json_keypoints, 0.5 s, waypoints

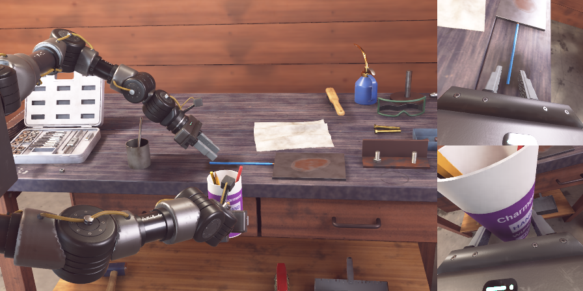R 587 249 865, -2 86 -50, 100 2 0, 76. L 493 632 857, 72 0 -69, 0 -100 0, 36. Camera 796 -956 1609, -16 90 -41, 99 15 -6
{"right": {"points": [589.1, 145.6, 924.8, 539.1, 248.3, 864.5, 634.7, 250.5, 864.8]}, "left": {"points": [406.7, 631.6, 940.0, 493.0, 604.1, 856.6, 493.0, 659.6, 856.7]}}

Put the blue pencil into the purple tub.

{"right": {"points": [588.5, 145.4, 925.1, 541.6, 248.3, 864.9, 631.4, 250.3, 865.4]}, "left": {"points": [407.1, 630.2, 940.5, 493.6, 602.6, 857.2, 493.5, 658.2, 857.3]}}
